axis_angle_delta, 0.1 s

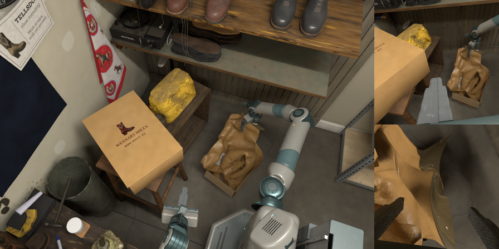R 222 -823 329, -3 -7 -100, -63 -77 7, 128. L 425 -83 897, 18 -79 -58, -98 -22 -1, 0. Camera 290 192 2000, 18 -46 -87, -94 -34 -2

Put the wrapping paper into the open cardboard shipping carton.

right position: 0.2 0.3 -1.5; rotation: 0.08 -0.60 -0.80 0.9
left position: 0.0 0.0 0.0; rotation: -0.71 -0.66 -0.24 0.1
